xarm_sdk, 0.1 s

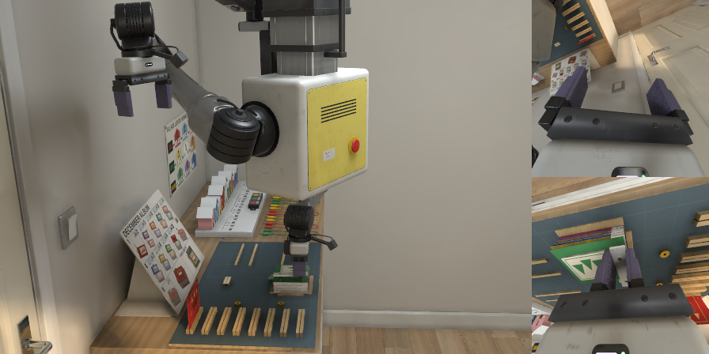R 152 -158 85, 2 1 -100, -54 84 0, 19. L 140 391 671, -3 -1 -100, -1 100 -1, 94. Base. Camera -829 1178 855, 61 -74 -27, -78 -63 -3
right.set_servo_cartesian([151.7, -157.6, 85.4, 179.9, 1.2, -147.4])
right.set_gripper_position(172)
left.set_servo_cartesian([140.0, 390.7, 671.1, -179.2, -1.7, -179.6])
left.set_gripper_position(850)
base.move(0.0, 0.0, 0.0)

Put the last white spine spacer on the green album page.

right.set_servo_cartesian([150.2, -158.1, 81.4, 179.6, 4.1, -147.4])
right.set_gripper_position(0)
left.set_servo_cartesian([139.6, 390.7, 671.1, -179.2, -1.7, -179.6])
base.move(0.1, 0.0, 0.0)
